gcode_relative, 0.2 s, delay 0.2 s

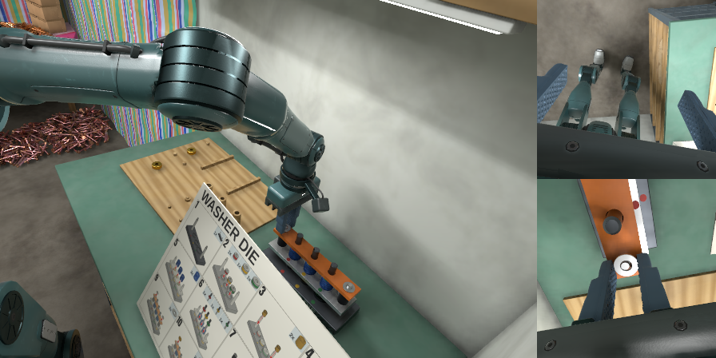R 13 -693 120, 1 0 -100, -38 93 0, 22. L 457 -15 438, 0 0 -100, 0 -100 0, 110. Base. Camera -429 -430 637, 72 -33 -62, -33 -94 12

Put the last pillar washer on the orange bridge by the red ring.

T1 G91 G1 X0.5 Y-0.1 Z-4.3 A0.0 B0.0 C0.0 S14.0
